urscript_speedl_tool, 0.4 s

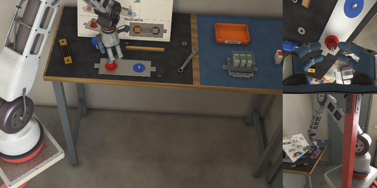R -97 1182 1133, 0 100 0, 46 0 -89, 38, tips 19 -28 130, 18 27 131, -18 27 131, -18 -27 131. Base. Camera 2095, 2 78 62, 100 -3 0

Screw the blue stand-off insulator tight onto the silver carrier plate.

speedl(in_tool([0.007, -0.200, -0.003, 0.00, 0.00, -1.85]), a=5)
rq_move(176)
set_thumb([0.000, 0.000, 0.000])
set_index([0.000, 0.000, 0.000])
set_middle([0.000, 0.000, 0.000])
set_ring([0.000, 0.000, 0.000])
set_base([0.000, 0.000, 0.000])
